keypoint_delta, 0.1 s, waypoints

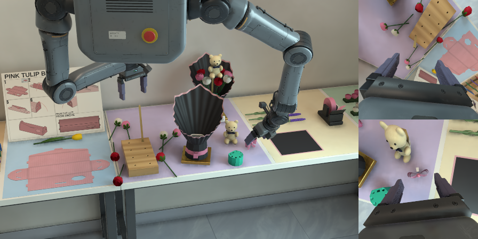R 335 1162 1864, -31 83 47, 83 0 56, 80. L -180 965 1892, 0 100 0, -78 0 -62, 94. Base. Camera 1227, 0 50 87, 100 -1 0

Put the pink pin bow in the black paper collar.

R484534522 B500500500
